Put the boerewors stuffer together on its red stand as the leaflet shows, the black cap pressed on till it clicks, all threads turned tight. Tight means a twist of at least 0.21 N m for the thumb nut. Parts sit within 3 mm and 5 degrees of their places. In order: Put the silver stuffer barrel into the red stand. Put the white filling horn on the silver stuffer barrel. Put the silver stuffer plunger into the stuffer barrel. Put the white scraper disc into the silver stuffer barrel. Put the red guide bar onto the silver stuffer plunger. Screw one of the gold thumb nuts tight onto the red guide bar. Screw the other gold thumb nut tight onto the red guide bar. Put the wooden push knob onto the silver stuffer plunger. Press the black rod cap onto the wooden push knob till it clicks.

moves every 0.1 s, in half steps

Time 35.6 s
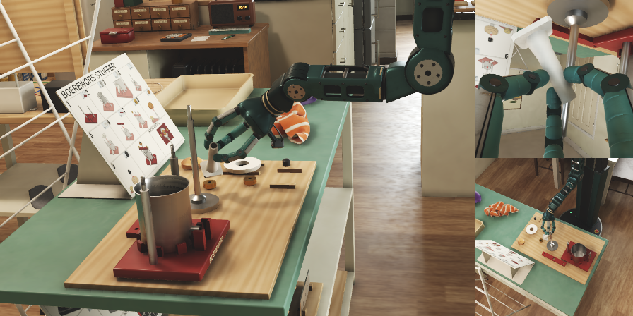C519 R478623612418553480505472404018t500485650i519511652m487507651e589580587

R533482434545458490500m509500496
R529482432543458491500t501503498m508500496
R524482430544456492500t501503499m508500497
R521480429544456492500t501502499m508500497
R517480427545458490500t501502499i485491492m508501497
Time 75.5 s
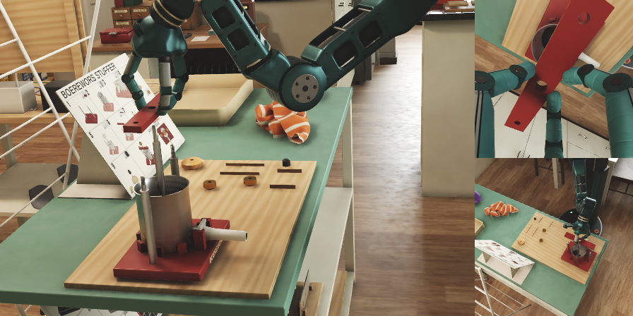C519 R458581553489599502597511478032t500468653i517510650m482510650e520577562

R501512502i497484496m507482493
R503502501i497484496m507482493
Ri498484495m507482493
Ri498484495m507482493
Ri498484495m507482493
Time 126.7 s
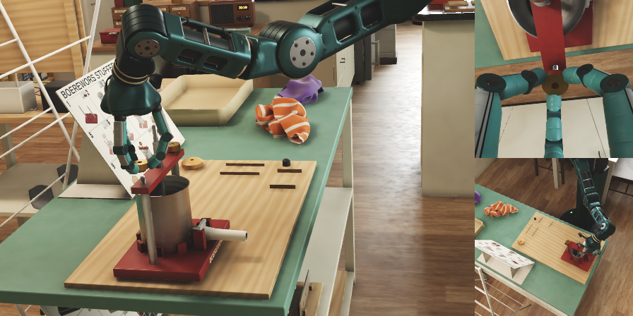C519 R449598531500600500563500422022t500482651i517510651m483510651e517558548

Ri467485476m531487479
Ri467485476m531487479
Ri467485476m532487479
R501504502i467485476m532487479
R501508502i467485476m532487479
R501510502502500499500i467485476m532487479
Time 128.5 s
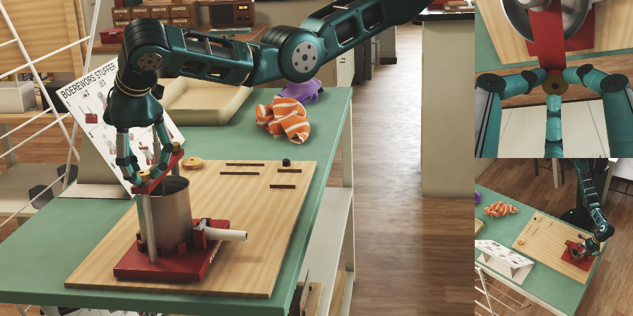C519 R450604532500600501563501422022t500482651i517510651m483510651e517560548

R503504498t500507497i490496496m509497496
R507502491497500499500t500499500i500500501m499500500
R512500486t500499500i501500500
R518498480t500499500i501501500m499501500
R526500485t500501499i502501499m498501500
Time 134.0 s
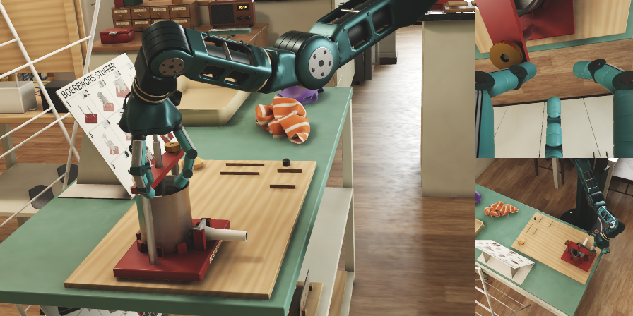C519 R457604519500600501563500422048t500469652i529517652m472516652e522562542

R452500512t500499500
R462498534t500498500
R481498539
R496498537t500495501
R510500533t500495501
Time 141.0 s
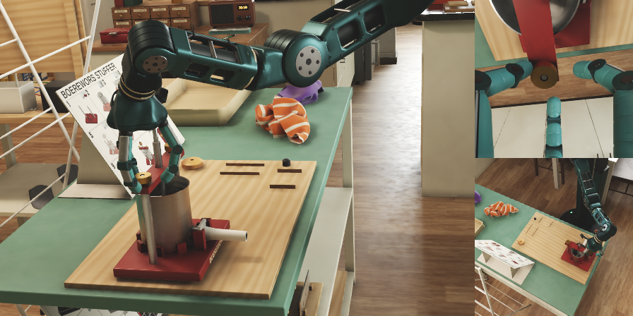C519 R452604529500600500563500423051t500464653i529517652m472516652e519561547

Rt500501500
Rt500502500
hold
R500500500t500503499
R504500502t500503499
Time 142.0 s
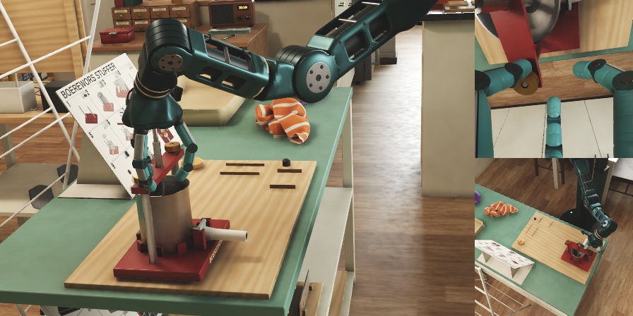C519 R459604528500600500563500422052t500463653i529517652m472516652e522569547

R522500450t500508498
R488500444
R459502459
R451500496t500498501
R456498528t500497501
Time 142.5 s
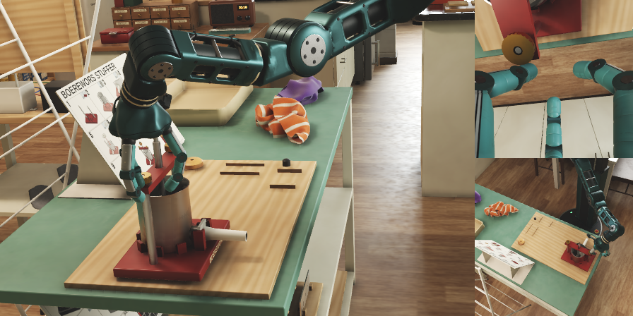C519 R453604520501600501563500422048t500469652i529517652m472516652e520556542

R472498540t500497501
R489498537t500497501
R503500533t500495501
R512502537t500495501
R506502541t500495501
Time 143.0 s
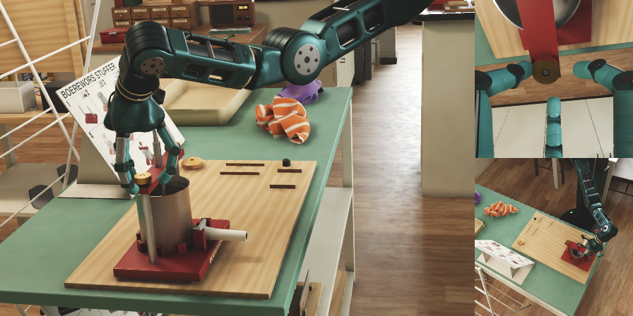C519 R451605528500600500564500423051t500465653i529517652m472516652e518560547

R494500534500492500500
R489498516500458500500t500501500
R494502501500424500500
R499502498500408500500
R501500502500406500500t500501500
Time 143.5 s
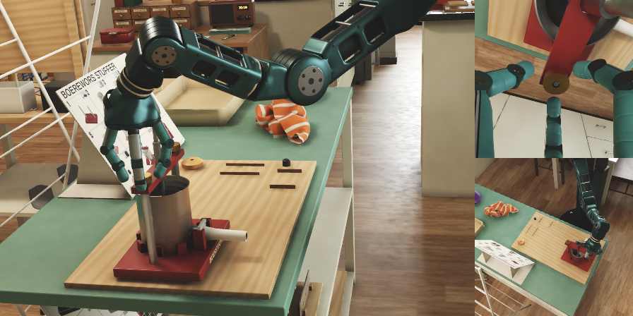C519 R449605531500600500595500470050t500466653i529517652m472516652e520571553

R502498503500404500500
R502500503500414500500t500504500i497499500m502499500
R498500501500450500500t500509500i493496500m507496500
Rt500513500i490494500m510494500
R500500500t500513500i490494500m510494500
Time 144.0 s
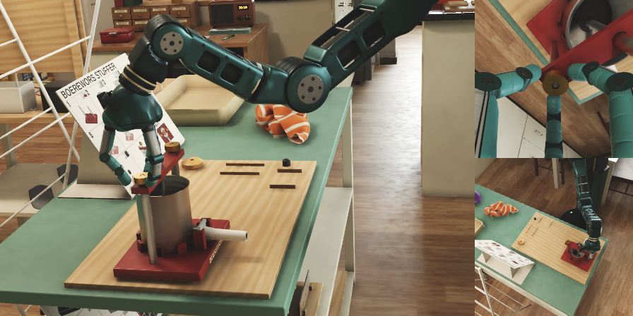C519 R449604531500600501598500519032t500477653i522513652m479512652e521576558

Rt500506500i490494500m509495500
Rt500505500i496497500m499500500
Rt500508496i490494495m510494495
Rt500521489i476486484m526485483
Rt500522487i474485482m528483481
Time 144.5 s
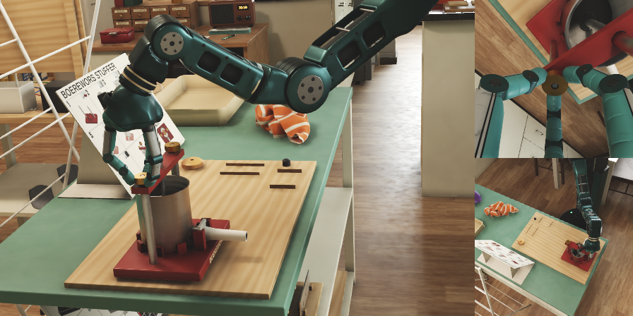C519 R450605532500600501598500519023t500482652i518510652m482511652e521576558

R500498500500506500500t500522487i473485481m529483480
R500498500498528501500
R500498500498548501500i473484481
R501498502500558500500t500523487i471483479m530483480
R503498501502562499500t500525485i467481475m532481476
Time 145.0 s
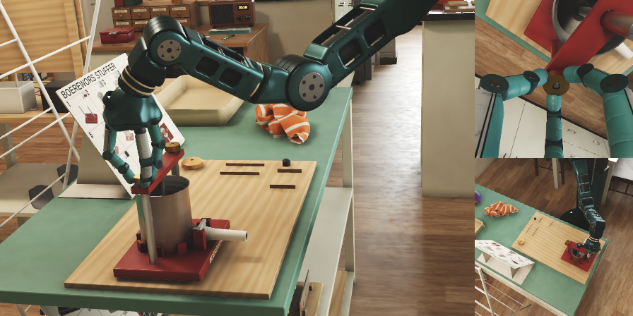C519 R449605531500600500598500482021t500484651i518510652m483510651e521574555

R503498501500562500500t500528482i464479471m535480472
R503498501501560502500t500529480i462478468m536479470
R503496501501544502500t500529481m536480471
R503496501500528500500
R503498501500492500500
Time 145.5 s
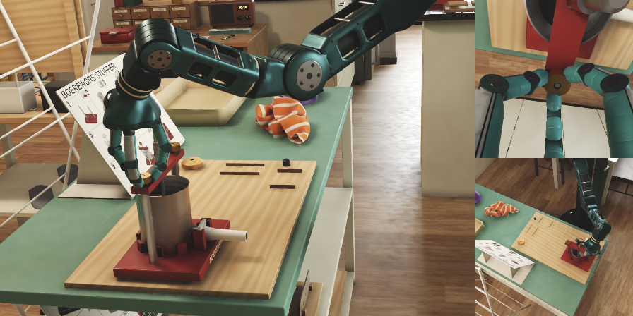C519 R449605532500600500585500447021t500484651i519511652m484509651e520568551

hold
hold
hold
hold
R505496501500512500500
R508494502500526500500t500528482m535481472
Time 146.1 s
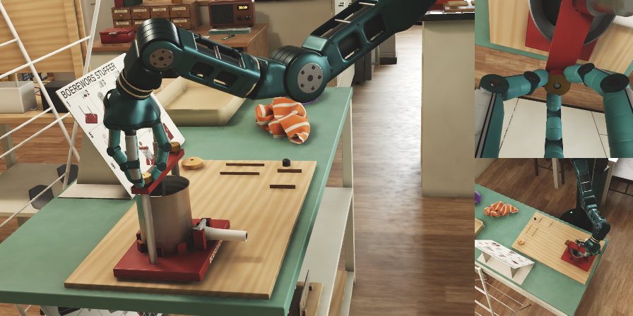C519 R449605532500600500586500450021t500484651i519511652m484509651e520569552

R510494501500532500500
R510494501500530500500m535481472
R510494501500520500500m535481472
R509494499500510500500m535481472
Rm535482472
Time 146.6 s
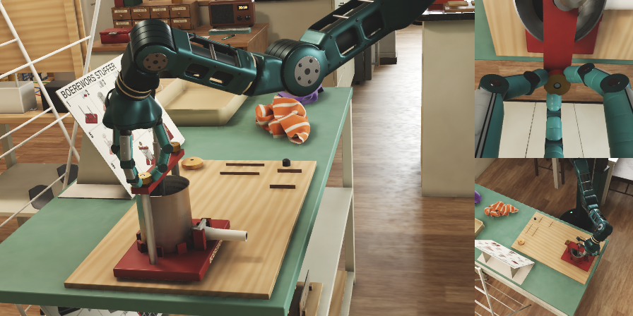C519 R449605532499600500575501434021t500484651i519511652m484509651e519566550

Rm535482472
R504496500500500500500i461478467m535482472
Rm535482472
R505496501t501527482m535482472
Rm536482472
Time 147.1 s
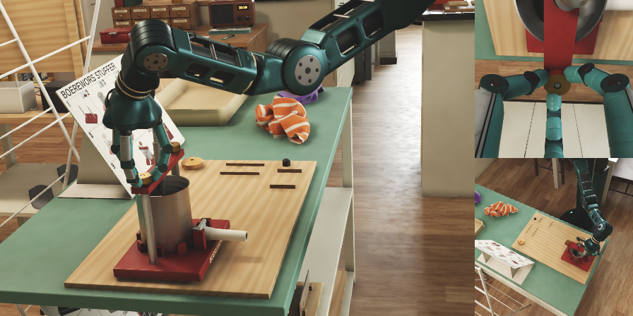C519 R449605532499600500576501435021t500484651i519511652m484509651e519566550

R503498501500500500500m536482472
Rt501527482m536482472
Rt501527483m536483473
Rt501527483m536483473
R501498502500500500500t501527483m536483473
Rt501527483m536483473
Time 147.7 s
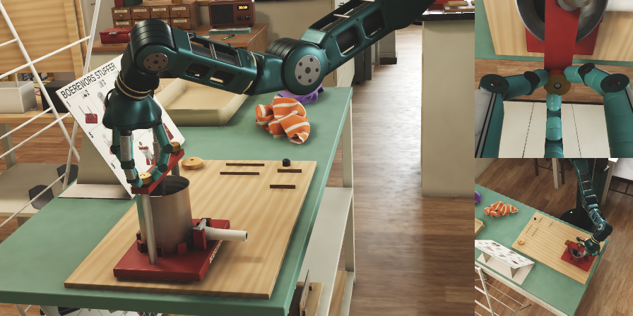C519 R449605532500600500577500436021t500485651i519511652m484509651e519566550

Rt501527483m536483473
Rt501527483m536483473
Rt501527483m536483473
R503498501500504500500t500516492i475486485m522490488
R507496500500508500500t500502499i497498499m502499499
R509494499500510500500t500499500i501500500m499500500
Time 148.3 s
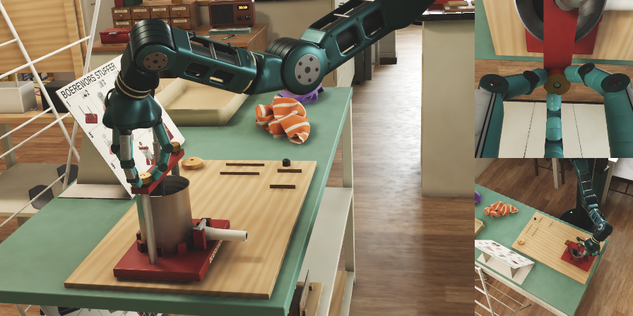C519 R449605532500600500575500434024t500483652i520511653m483510652e519565550

Rt500499500i501501500m499500500
R507498500t500500499i501501500m500500499
Rt500499499i502501500m499500499
Rt500492499i506504500m494504499
Rt500489500i505503500m492505500
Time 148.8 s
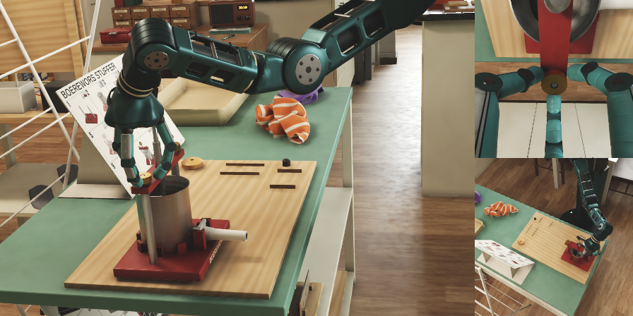C519 R450604532500600500574500433035t500476651i524514653m478513651e519565550

hold
Rt500496501m497502501
R500498500t500497501i503502500m498501501
R500488500t500493501i507504500m494504501
R500474500t500488500i511506500m490506500
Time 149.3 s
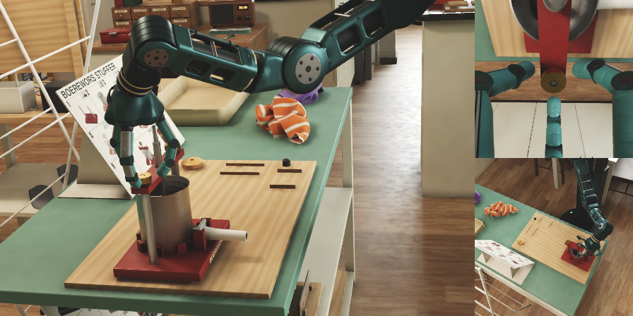C519 R450602532500600500574500433053t500465653i530517653m470517653e519565550

R500448500
R500424504
R502414522
R500418544500502500500
R499444573
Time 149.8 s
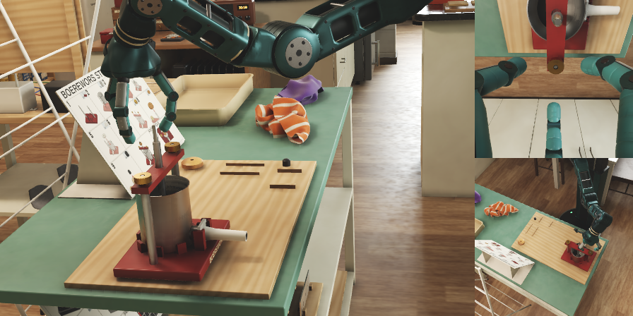C519 R450582538499600500574501432069t500457652i537521653m463521652e515558551

R498474594499504498500
R498498603
R499506605502502499500
R499512605502502499500
R501512604502504499500
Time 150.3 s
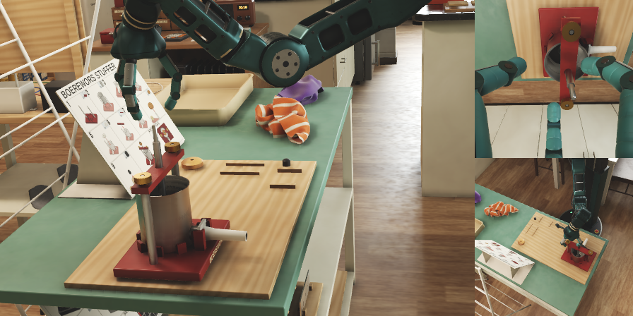C519 R450583567500600500572500430069t500457652i537521653m463521652e512566566

R501510604
R501510604500502500500
R504512605500504500500
R504510605
R504508605500502500500
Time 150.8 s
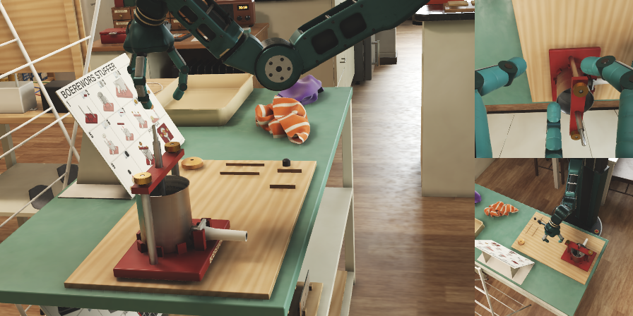C519 R451586596500600500570500428069t500457652i537521653m463521652e512571583

R506508604500504500500
R507510603
R508510604502502499500
R510510603500504500500
R510508603
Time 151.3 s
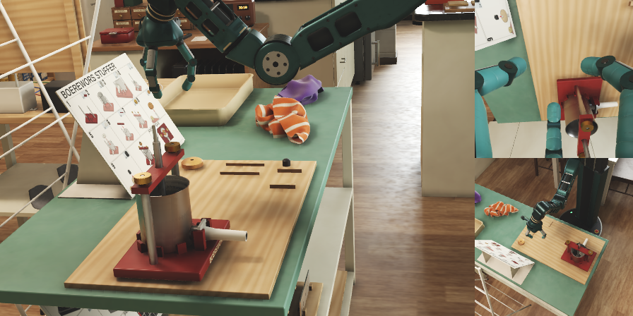C519 R453588624501600500567499426069t500457652i537521653m463521652e514573600

R511510605501504502500
R512514602
R511524601500504500500
R510534596
R509550590501502502500
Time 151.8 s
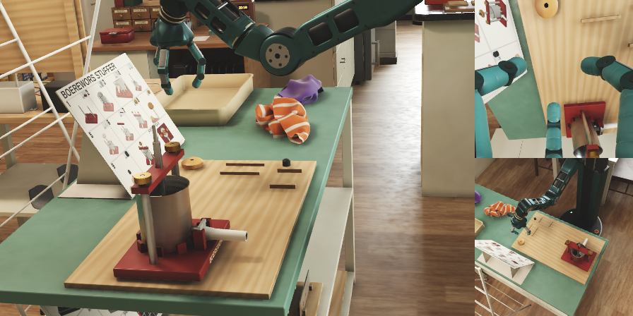C519 R456595652501600499565499424069t500457652i537521653m463521652e518572616

R508564581501502502500
R508576565
R505586551501502502500
R503596536
R502602522
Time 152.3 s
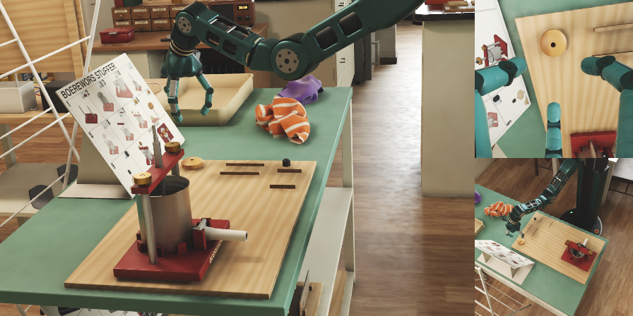C519 R458618667500600499564499423070t500457652i537521653m463521652e524577623

R502596511
R501588502
R500566500
R499540498
R499516498
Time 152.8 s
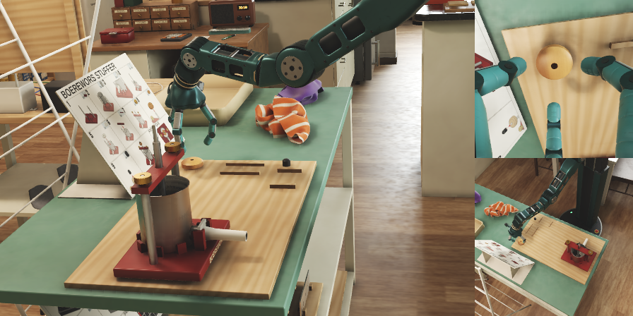C519 R458636668500600500564500423070t500457652i537521653m463521652e527581622

R500506500
hold
R500498500500502500500
hold
hold
